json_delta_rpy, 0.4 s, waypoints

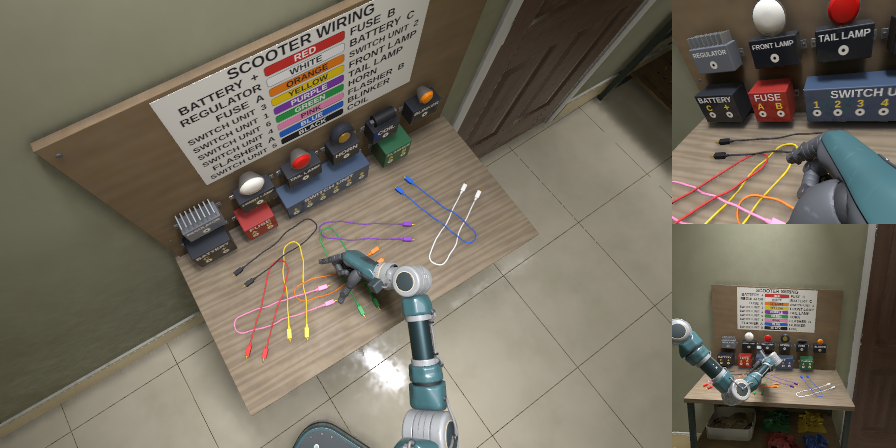R 315 -567 106, 41 60 -69, 83 -56 1, 68, tips 15 -10 123, 15 102 125, 6 43 74, -10 40 66, -21 39 60. Base. Camera 194 -386 1127, 17 -29 -94, -86 -50 0

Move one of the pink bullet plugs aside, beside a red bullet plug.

{"arm": {"position": {"x": 0.6, "y": 0.2, "z": -43.7}, "grip": 0.48, "thumb": {"thumb_x": 0.0, "thumb_y": 14.0, "thumb_z": 1.0}, "index": {"index_x": 0.0, "index_y": -17.6, "index_z": 0.9}, "middle": {"middle_x": 0.0, "middle_y": 0.0, "middle_z": -0.1}, "ring": {"ring_x": -0.1, "ring_y": -0.7, "ring_z": 0.5}, "little": {"little_x": 0.2, "little_y": 0.0, "little_z": 0.1}}}
